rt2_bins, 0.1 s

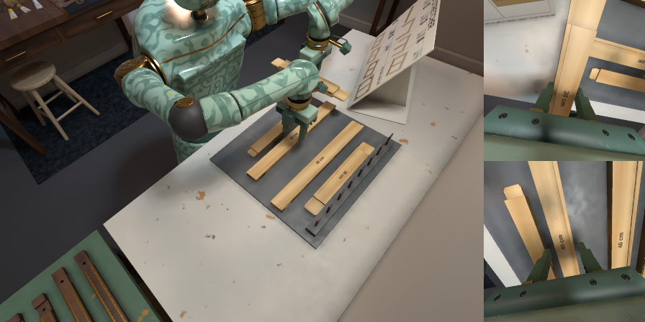R 536 10 54, 1 -1 -100, 100 0 1, 51. L 452 199 102, -1 0 -100, 1 -100 0, 40. Base. Camera 835 -447 688, -44 36 -82, 70 71 -7

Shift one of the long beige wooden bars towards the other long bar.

0 128 128 122 128 128 128 137 128 128 128 128 128 128 187 128 128 128
